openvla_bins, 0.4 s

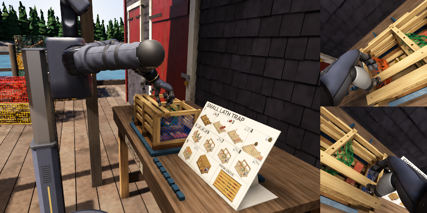R 20 -15 1188, 1 96 27, 94 -10 32, 26, tips 15 26 125, 25 66 126, 7 67 125, -10 40 63, -22 40 58. L -73 -96 1439, -2 97 26, -94 7 -33, 26, tips 15 -26 124, 24 -67 126, 6 -68 126, -10 -40 63, -21 -39 59. Base. Camera 545, 2 -96 -27

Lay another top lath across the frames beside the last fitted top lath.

142 126 126 130 132 121 89 128 128 128 128 129 128 128 128 128 128 128 129 128 128 129 140 132 130 127 129 130 88 128 128 128 128 128 128 128 128 127 128 128 129 128 128 128 128 128 128
